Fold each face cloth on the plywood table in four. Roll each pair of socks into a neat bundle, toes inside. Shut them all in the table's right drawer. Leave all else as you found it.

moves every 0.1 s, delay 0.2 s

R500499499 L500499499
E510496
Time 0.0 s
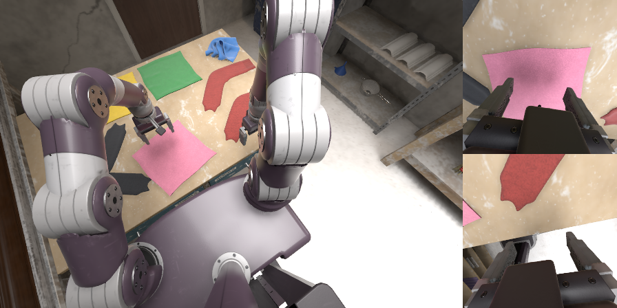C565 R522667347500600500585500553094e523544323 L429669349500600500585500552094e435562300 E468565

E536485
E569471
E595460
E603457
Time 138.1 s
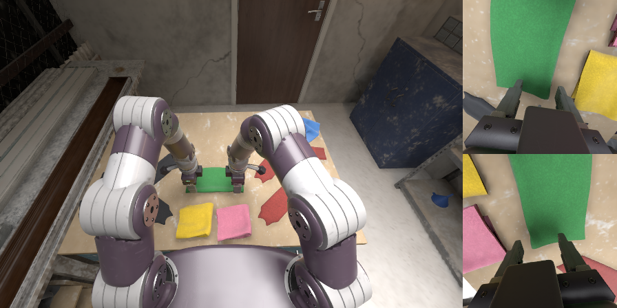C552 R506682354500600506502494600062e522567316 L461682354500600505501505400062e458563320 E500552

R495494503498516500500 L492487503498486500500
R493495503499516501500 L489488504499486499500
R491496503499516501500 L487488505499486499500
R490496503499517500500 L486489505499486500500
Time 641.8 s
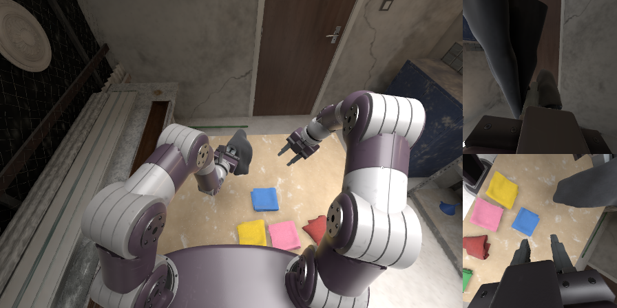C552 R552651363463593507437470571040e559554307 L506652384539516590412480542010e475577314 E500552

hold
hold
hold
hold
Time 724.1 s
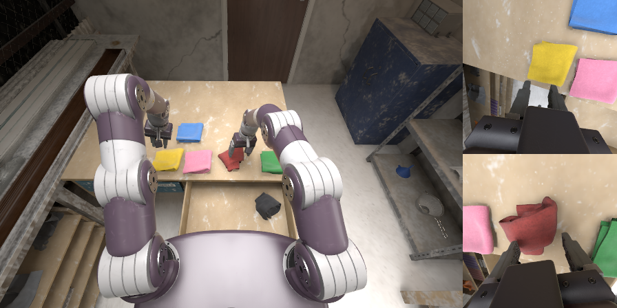C555 R510693384480598496596520520079e532593333 L425665380474596508596526500035e445561325 E500555

R499514499
R499513498
R499511499
R500508499
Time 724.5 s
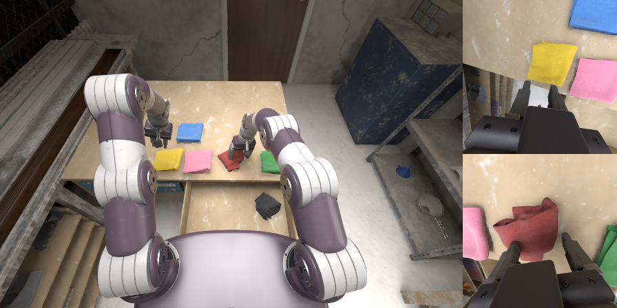C555 R509699384480598496596520520079e531597334 L425665380474596508596526500035e445561325 E500555

hold
hold
hold
R498501498500500499486
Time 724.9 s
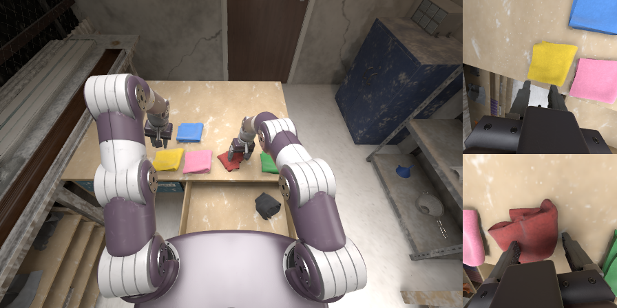C555 R509702385480598496596520520079e531601335 L425665380474596508596526500035e445562325 E500555

R495502497
R496502497
R499502498
hold
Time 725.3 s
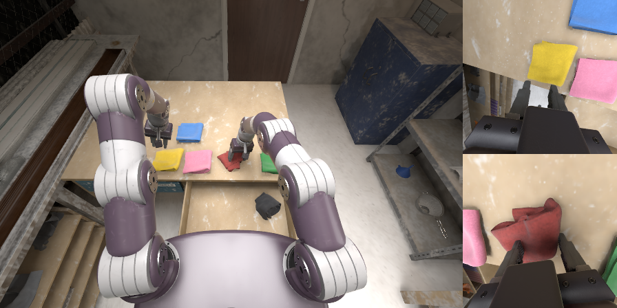C555 R507702384480598496596520521065e530601335 L425665380474596508596526500035e445562325 E500555

hold
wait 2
R497501497499500502490
R495501497499500504490
R497502498499500503496
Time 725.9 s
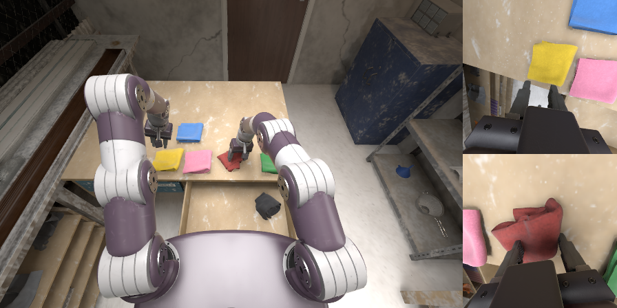C555 R507702384480598496596521520063e530601335 L425665380474596508596526500035e445562325 E500555

hold
hold
hold
hold
R497502497499500503490
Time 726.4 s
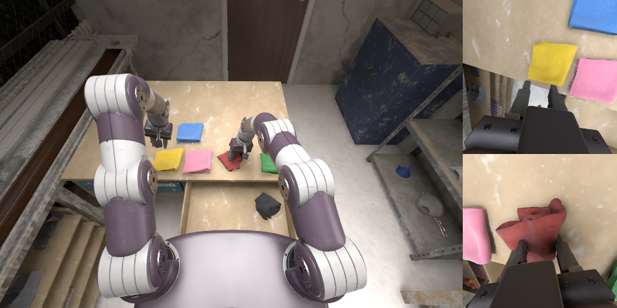C555 R505702384475597495595525520051e531602335 L425665380474596508596526500035e445562325 E500555

R495501496498500506490
R497502497499500505496
hold
hold
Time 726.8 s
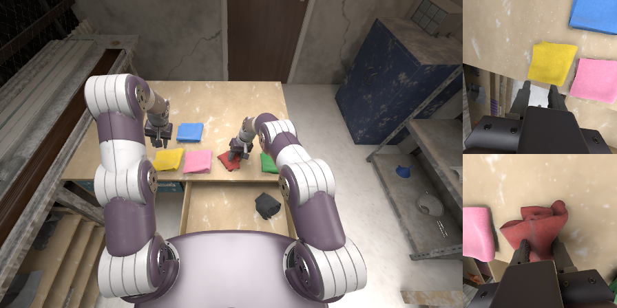C555 R504702384470595494593531520039e532602335 L425665380474596508596526500035e445562325 E500555

hold
R497500497499500501490
R494500496499500502490
R496501497499500502490
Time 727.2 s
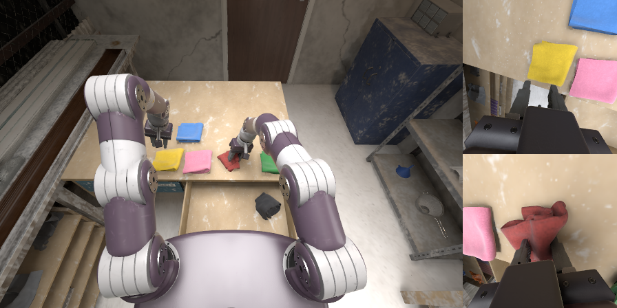C555 R503702384469595494593532520031e532602335 L425665380474596508596526500035e445562325 E500555

R498501498500500501490
R500502498500500500490
R500502497499500500490
R501502497499500500490
